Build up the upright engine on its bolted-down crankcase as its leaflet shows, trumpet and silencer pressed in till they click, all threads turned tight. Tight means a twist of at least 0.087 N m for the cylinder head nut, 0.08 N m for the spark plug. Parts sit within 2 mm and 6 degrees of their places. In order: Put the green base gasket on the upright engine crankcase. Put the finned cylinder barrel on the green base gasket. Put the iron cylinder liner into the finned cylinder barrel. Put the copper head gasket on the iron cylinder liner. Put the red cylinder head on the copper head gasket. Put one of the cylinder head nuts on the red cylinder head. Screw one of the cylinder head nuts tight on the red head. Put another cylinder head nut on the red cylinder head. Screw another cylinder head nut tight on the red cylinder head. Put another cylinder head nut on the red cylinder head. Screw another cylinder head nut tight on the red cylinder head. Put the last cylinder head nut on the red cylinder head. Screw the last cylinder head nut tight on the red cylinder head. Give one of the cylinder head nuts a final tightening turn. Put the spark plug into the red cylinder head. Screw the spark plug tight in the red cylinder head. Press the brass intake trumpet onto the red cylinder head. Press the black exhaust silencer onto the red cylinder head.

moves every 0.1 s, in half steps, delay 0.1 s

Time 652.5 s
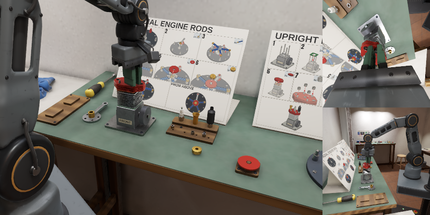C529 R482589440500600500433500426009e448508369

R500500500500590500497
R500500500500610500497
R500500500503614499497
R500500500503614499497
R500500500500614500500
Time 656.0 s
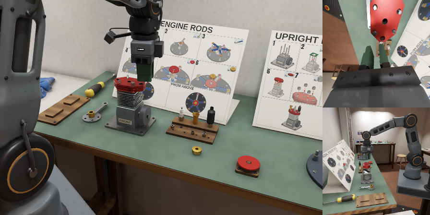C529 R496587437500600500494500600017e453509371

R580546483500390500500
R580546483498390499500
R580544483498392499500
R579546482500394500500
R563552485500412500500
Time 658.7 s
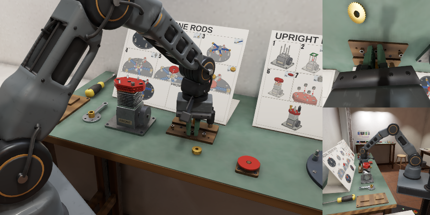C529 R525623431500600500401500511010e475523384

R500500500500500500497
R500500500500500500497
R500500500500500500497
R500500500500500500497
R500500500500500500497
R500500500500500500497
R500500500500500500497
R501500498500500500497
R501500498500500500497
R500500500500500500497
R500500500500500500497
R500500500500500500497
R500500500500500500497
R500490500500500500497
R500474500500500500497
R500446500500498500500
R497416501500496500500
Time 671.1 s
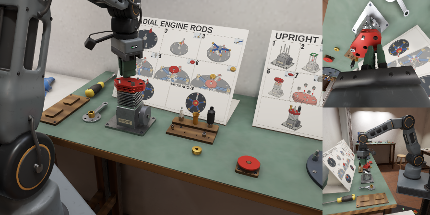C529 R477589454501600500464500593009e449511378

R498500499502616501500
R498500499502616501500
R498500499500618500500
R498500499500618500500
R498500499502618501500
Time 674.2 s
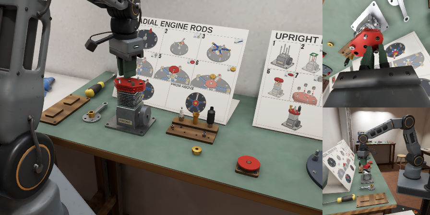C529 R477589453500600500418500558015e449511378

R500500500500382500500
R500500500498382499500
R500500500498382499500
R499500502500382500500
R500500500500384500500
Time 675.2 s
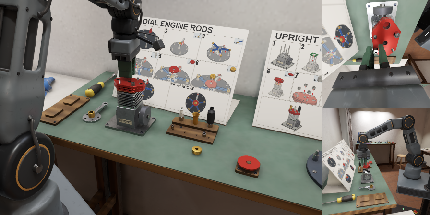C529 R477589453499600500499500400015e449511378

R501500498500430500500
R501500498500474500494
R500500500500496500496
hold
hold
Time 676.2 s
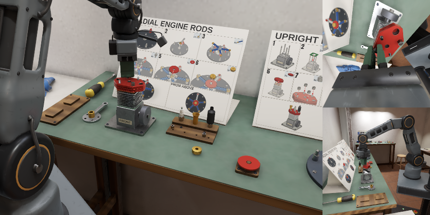C529 R477589454499600500495500400009e449511378

R501500498500616500500
R501500498500618500500
R501500498500618500500
R501500498500616500500
R499500497500618500500
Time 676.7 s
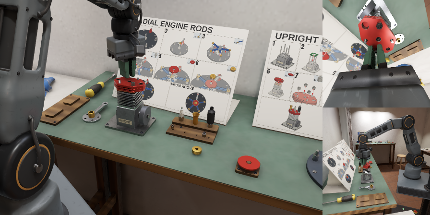C529 R477589454500600500409500458009e449511378

R499500497500618500500
R499500497500616500500
R499500497500616500500
R499500497500618500500
R499500497502618501500
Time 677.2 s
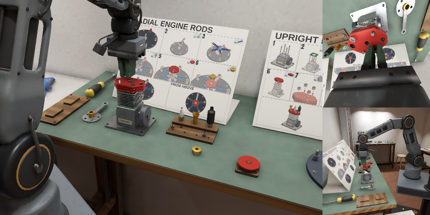C529 R477589454501600500421501561009e449511378

R499500497502616501500
R499500497500618500500
R498500499500618500500
R498500499500616500500
R498500499502616501500
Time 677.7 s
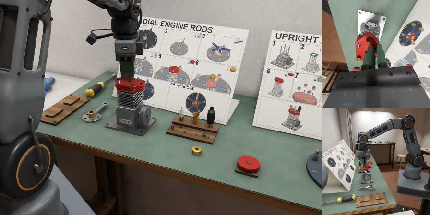C529 R477589453501600500507500600009e449511378

R498500499502618501500
R498500499502618501500
R498500499502618501500
R498500499500616500500
R498500499500608500500
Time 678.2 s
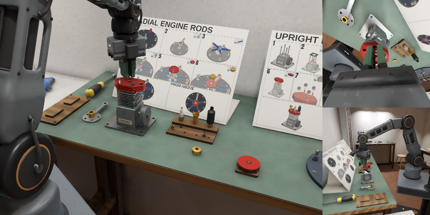C529 R477589453500600500592500540009e449511378

R500500500500568500500
R500500500500526500500
hold
hold
R500498500500498500510
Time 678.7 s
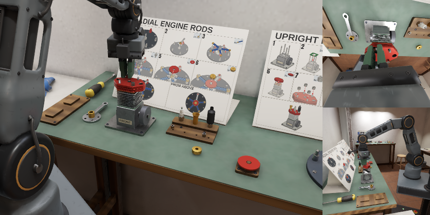C529 R477589453500600499599500488009e449511378

R500498500500500500506
hold
hold
R500500500500490500500
R500502500500450500500
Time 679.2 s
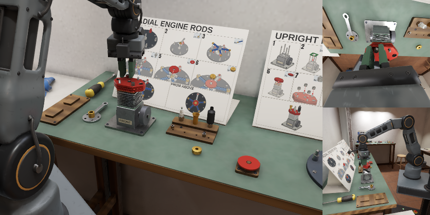C529 R477589453500600499599500489015e449511378

R500500500500408500500
R500500500500388500500
R500500500500382500500
R500500500500382500500
R500500500498382499500
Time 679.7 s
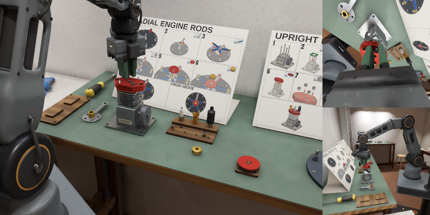C529 R477589453500600500571500570015e449511378

R500500500498382499500
R500500500500382500500
R500500500500382500500
R501500498498384499500
R500500500498382499500
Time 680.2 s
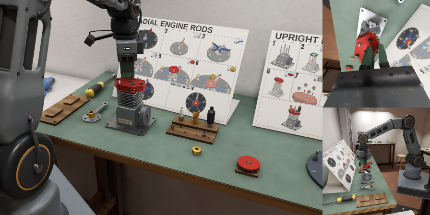C529 R477589453501600500460500592015e449511378

R500500500497382501500
R500498500499384502500
R500500500500382500500
R500500500500384500500
R500500500498384499500
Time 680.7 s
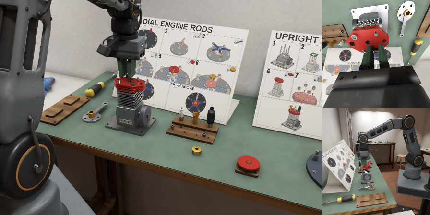C529 R477589453500600501402500518015e449511378

R500500500500382500500
R500500500500382500500
R500500500500384500500
R500500500498382499500
R500500500498382499500
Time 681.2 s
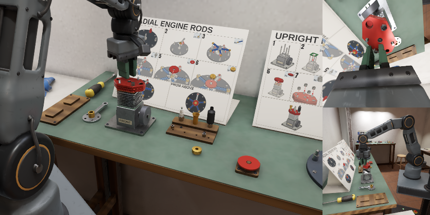C529 R477589453500600500447500415015e449511378

R500500500500382500500
R500500500500382500500
R501498498500390500494
R500498500500432500500
R500500500500476500494
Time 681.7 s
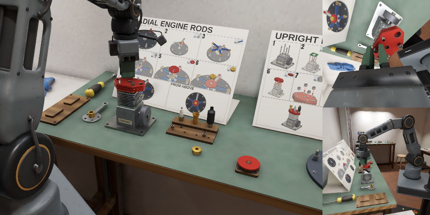C529 R477589453500600500538500408015e449511378

R500500500500496500500
R500500500500500500496
hold
R500500500500508500500
R500500500500548500500
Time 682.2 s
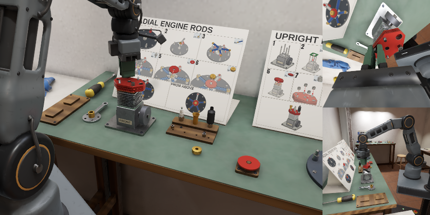C529 R477589453500600500539500408009e449511378

R500500500500592500500
R500500500500614500500
R501500498500616500500
R501500498502616501500
R501500498502618501500
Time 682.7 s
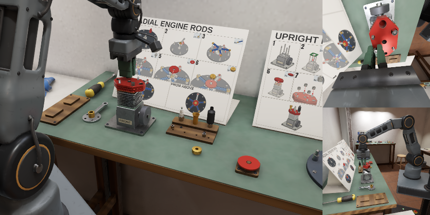C529 R477589454500600500445500417009e449511378

R501500498500618500500
R501500498500618500500
R499500497500616500500
R499502497500616500500
R499502497500618500500
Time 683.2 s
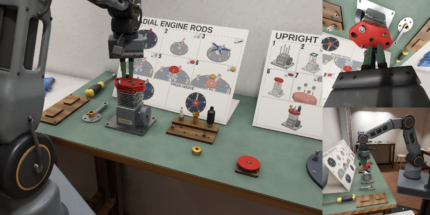C529 R477589454500600501400500500009e449511378

R499502497500618500500
R499500497500618500500
R499500497500616500500
R499500497502618501500
R499500497502618501500
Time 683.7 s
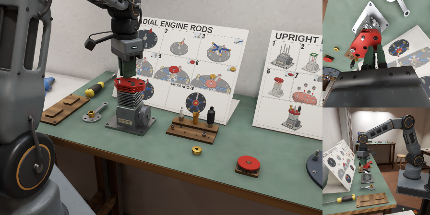C529 R477589454501600500454501589009e449511378

R498500499502618501500
R498500499500618500500
R498500499500616500500
R498500499502616501500
R498500499502618501500
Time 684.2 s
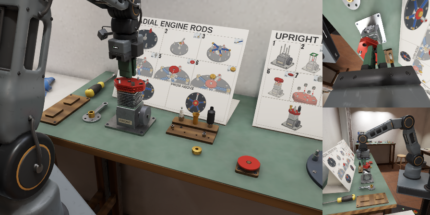C529 R477589453501600499566500575009e449511378

R498500499502618501500
R498500499502616501500
R498500499500610500500
R500500500500570500500
hold
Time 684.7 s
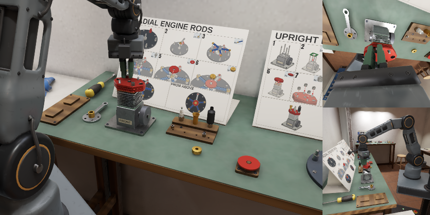C529 R477589453500600499600500491009e449511378

R500500500500504500500
hold
hold
R500500500500500500510
R500500500500500500507
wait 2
R500500500500492500500
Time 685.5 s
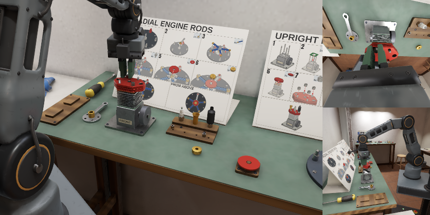C529 R477589453500600499599500489019e449511378

R500500500500452500500
R500500500500412500500
R500500500500392500500
R500500500500386500500
R500500500498386499500
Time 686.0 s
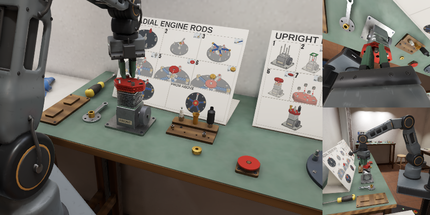C529 R477589453500600500591500541016e449511378

R500500500498388499500
R500500500500388500500
R500500500499388502500
R501500498498388499500
R500500500498386499500
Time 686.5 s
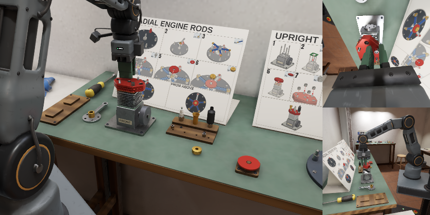C529 R477589453500600500510500600016e449511378

R500500500500386500500
R500500500499388502500
R500500500500388500500
R500500500500386500500
R500500500498388499500
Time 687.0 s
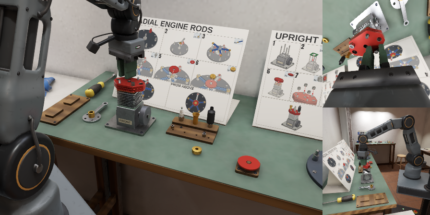C529 R477589453500600500418500558016e449511378

R500500500498388499500
R500500500500388500500
R500498500500386500500
R500498500498386499500
R500500500498394499493
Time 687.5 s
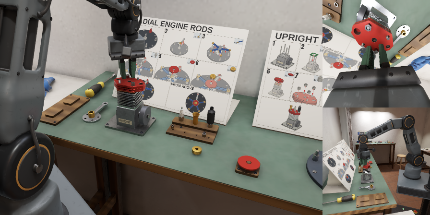C529 R477589453500600501414500449016e449511378

R500500500500434500500
hold
R500500500500498500495
R501500498500500500496
hold
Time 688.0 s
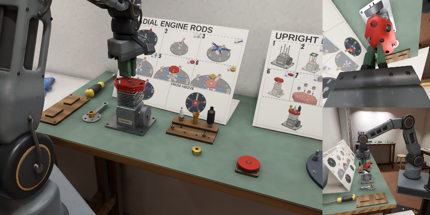C529 R477589454500600500441500419009e449511378

R501500498500508500500
R500500500500548500500
R500500500500590500500
R500500500500610500500
R499500497502614501500
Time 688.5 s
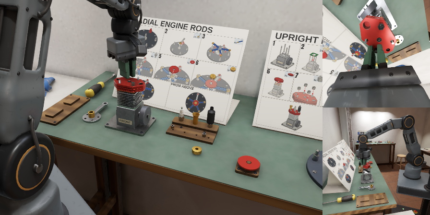C529 R477589454500600500417500444009e449511378

R499500497502614501500
R499500497500614500500
R499500497500614500500
R499500497500612500500
R499500497500614500500
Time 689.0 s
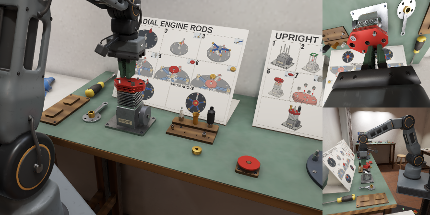C529 R477589454501600501410501544009e449511378

R499500497501614503500
R498500499502614501500
R498500499500614500500
R498500499500612500500
R498500499502606501500
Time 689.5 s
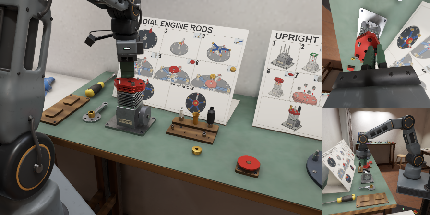C529 R477589454501600500495500600009e449511378

R498500499502568501500
hold
hold
hold
R498500499500548500500
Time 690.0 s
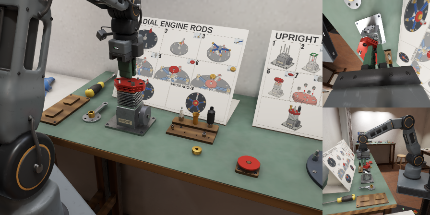C529 R477589453501600500544500590009e449511378

R498500499500594500500
R498500499500602500500
R498500499500592500500
R498500499502582501500
R498500499502574501500
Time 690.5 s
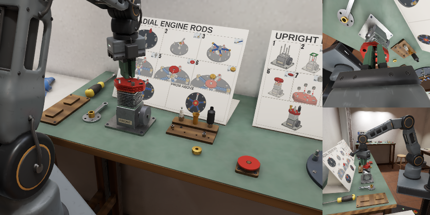C529 R477589453501600499594500535009e449511378

R498500499500566500500
R498500499499556502500
R498500499500534500500
hold
hold
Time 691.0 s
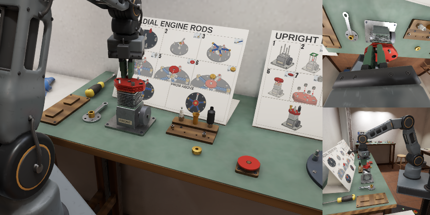C529 R477589453500600499600500491009e449511378

hold
R500500500499502502510
R500500500499500502506
R500500500500500500500
hold
R500500500500474500500
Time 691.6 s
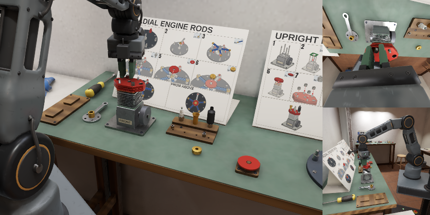C529 R477590453500600499599500489019e449511378

R500500500500428500500
R500500500500396500500
R500500500500384500500
R500500500500382500500
R500500500500382500500
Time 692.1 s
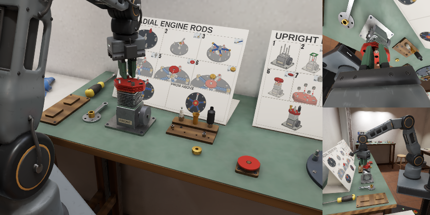C529 R477590453500600500585500553015e449511378

R500498500498384499500
R501498498498384499500
R500500500500384500500
R500500500499382502500
R500500500498382499500
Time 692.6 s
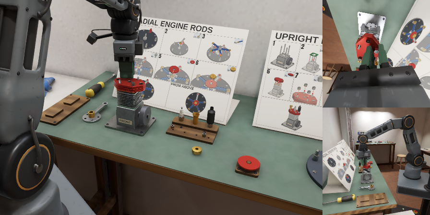C529 R477589453501600500492500600015e449511378

R500500500498382499500
R500500500500384500500
R500500500500382500500
R501500498498384499500
R500500500498382499500
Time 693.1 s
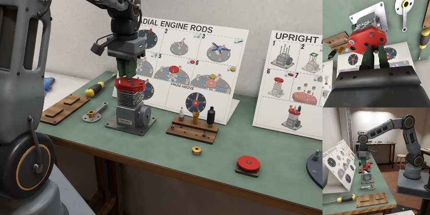C529 R477589453501600501404500528015e449511378

R500500500500382500500
R500500500500382500500
R500500500498384499500
R500500500498382499500
R500500500498382499500
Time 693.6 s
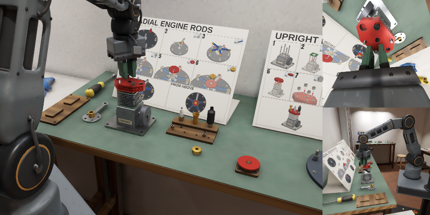C529 R477590453500600501423501436015e449511378

R500500500500384500500
R500500500499382502500
R500500500498382499500
R500500500500410500494
R500500500500456500500
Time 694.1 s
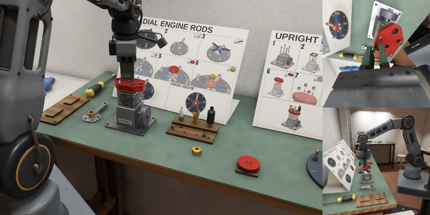C529 R477590453500600500530500405015e449511378

R501500498500488500494
hold
R500498500
R500498500500500500496
hold
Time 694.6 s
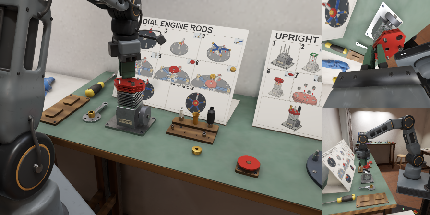C529 R477590453500600500541500409010e449511378

R500498500500502500497
R500498500500502500497
R500498500500500500497
R500498500500500500497
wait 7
R501496498
hold
hold
R500496500500544500500
R500496500500586500500
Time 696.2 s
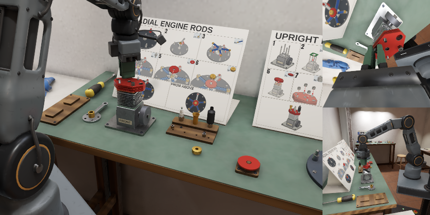C529 R477590453500600500541500409009e449511378

R501498498500596500500
R501498498501584498500
R501498498500552500500
hold
hold
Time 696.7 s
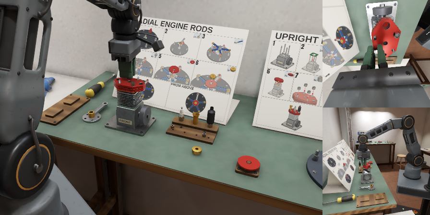C529 R477590454500600500473500404010e449511378

hold
R501498498501500498510
R501498498501500498507
R501498498500500500500
hold
hold
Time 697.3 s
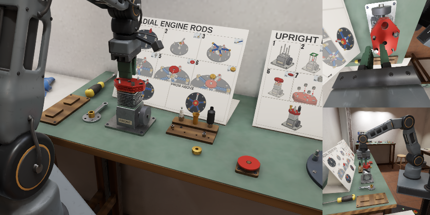C529 R477589453500600500472500404020e449511378

hold
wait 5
R500502500
hold
hold
hold
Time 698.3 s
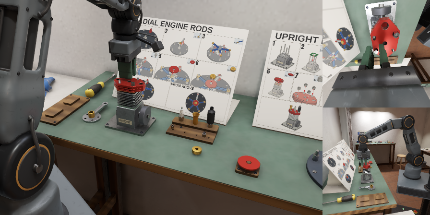C529 R477590453500600500472500404017e449511378

R500484500
R501466498500502500500
R513452493500514500500
R528450486500532500500
R551476478500556500500
